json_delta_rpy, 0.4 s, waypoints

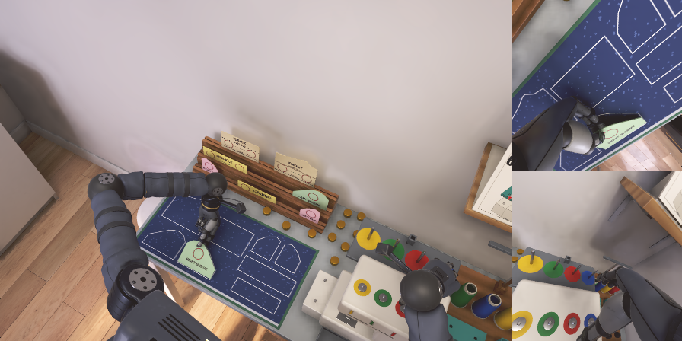R 599 -146 1108, 0 0 -100, 100 0 0, 96, tips 15 -12 123, 21 106 124, 4 106 125, -13 107 122, -28 104 102. L 302 387 798, -83 -30 -47, -43 -19 88, 0, tips 15 -39 124, 24 -53 125, 6 -53 125, -10 -43 56, -22 -41 51. Camera 115 -189 2085, 32 45 -83, 80 -60 -2

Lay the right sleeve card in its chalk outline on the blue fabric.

{"right": {"position": {"x": -0.1, "y": 0.0, "z": 0.1}}, "left": {"position": {"x": -0.1, "y": 0.1, "z": 0.1}, "rotation": {"roll": 0.1, "pitch": -0.1, "yaw": 0.0}, "grip": 0.11, "thumb": {"thumb_x": -0.1, "thumb_y": 4.6, "thumb_z": 0.1}, "index": {"index_x": -0.1, "index_y": -6.6, "index_z": 0.0}, "middle": {"middle_x": -0.2, "middle_y": -6.7, "middle_z": 0.0}, "ring": {"ring_x": 0.0, "ring_y": 2.0, "ring_z": 4.0}, "little": {"little_x": 0.0, "little_y": 0.0, "little_z": 3.0}}}
